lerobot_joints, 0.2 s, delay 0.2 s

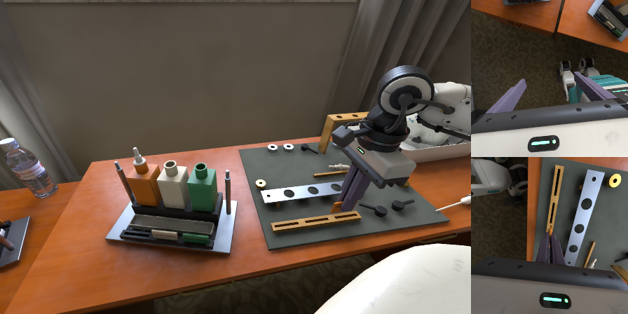R joints 94 106 -81 134 -82 100 -37, 253 -424 69, 0 0 -100, 91 -42 0, 4. L joints 6 138 33 100 -32 109 -147, 280 301 367, 0 0 -100, 0 -100 0, 128. Torso joints 210. Base. Head -34 37. Camera 142 -49 432, 66 -44 -61, -56 -83 0
{"right_j1.pos": 94.1, "right_j2.pos": 106.2, "right_j3.pos": -81.2, "right_j4.pos": 133.6, "right_j5.pos": -82.1, "right_j6.pos": 99.9, "right_j7.pos": -37.4, "right_grip.pos": 3, "left_j1.pos": 6.4, "left_j2.pos": 137.6, "left_j3.pos": 32.9, "left_j4.pos": 99.7, "left_j5.pos": -32.1, "left_j6.pos": 109.0, "left_j7.pos": -147.3, "left_grip.pos": 100, "t1.pos": 209.7, "forward.pos": 0.0, "left.pos": 0.0, "turn_left.pos": 0.0, "pan.pos": -34.0, "tilt.pos": 37.4}

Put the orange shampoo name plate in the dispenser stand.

{"right_j1.pos": 94.0, "right_j2.pos": 85.1, "right_j3.pos": -75.8, "right_j4.pos": 134.6, "right_j5.pos": -76.9, "right_j6.pos": 102.6, "right_j7.pos": -14.4, "right_grip.pos": 0, "left_j1.pos": 6.5, "left_j2.pos": 137.6, "left_j3.pos": 32.9, "left_j4.pos": 99.7, "left_j5.pos": -32.1, "left_j6.pos": 109.0, "left_j7.pos": -147.3, "left_grip.pos": 100, "t1.pos": 209.7, "forward.pos": 0.0, "left.pos": 0.0, "turn_left.pos": 0.0, "pan.pos": -33.9, "tilt.pos": 37.3}
